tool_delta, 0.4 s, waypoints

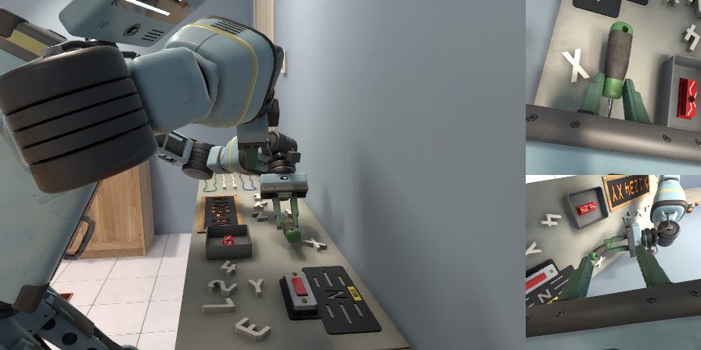R -25 119 767, -5 67 74, -7 -74 67, 60. L 53 330 949, 6 76 -64, -100 0 -9, 26. Base. Camera 381, 0 22 98, 100 1 0

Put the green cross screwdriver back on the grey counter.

R500500500 L478500525500499500474 B500500500
